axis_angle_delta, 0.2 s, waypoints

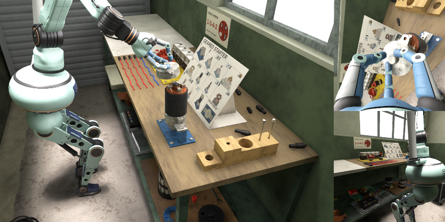R 399 -562 1090, 76 -15 -63, -62 12 -78, 22, tips 0 -16 144, 19 8 146, -18 8 145. Base. Camera 81 -1484 1509, 27 79 -55, 95 -32 0

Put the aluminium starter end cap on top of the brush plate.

position: -0.1 -0.1 -0.9; rotation: -0.86 0.13 -0.50 0.3; gripper: 0.7; thumb: 0.0 -0.1 0.0; index: -0.8 -0.2 -0.3; middle: 0.7 -0.2 -0.2
base: 0.0 0.0 0.0
